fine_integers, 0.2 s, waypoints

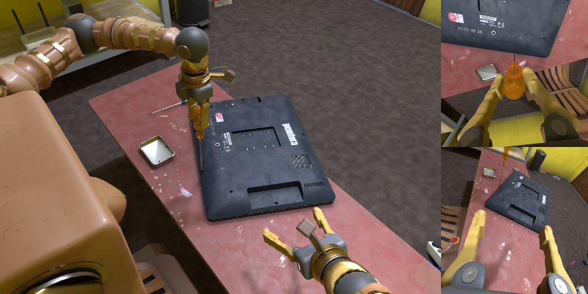R 434 -180 219, 27 84 -47, 96 -25 9, 100. L 444 178 247, 0 0 -100, -6 -100 0, 31. Camera 111 -383 846, 39 55 -74, 81 -59 -1
43419,-17993,21921,-17761,-14539,-11547,10000,44368,17799,24738,-31386,1000,18,3138

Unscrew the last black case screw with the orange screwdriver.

43410,-17972,21968,-17750,-14550,-11532,10000,44368,17750,24852,-29491,10778,25,2193
